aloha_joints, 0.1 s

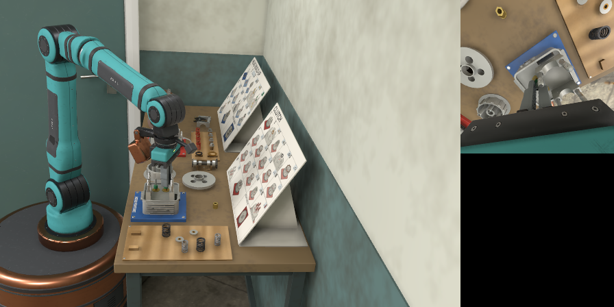R joints 55 0 103 0 77 153, 397 -483 78, 0 0 -100, -47 -88 0, 7. Camera 265 -1710 776, 23 87 -44, 97 -22 7
[0.965, -0.008, 1.798, 0.003, 1.346, 2.665, 0.06]

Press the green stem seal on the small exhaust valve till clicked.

[0.966, -0.006, 1.813, 0.003, 1.330, 2.664, 0.08]
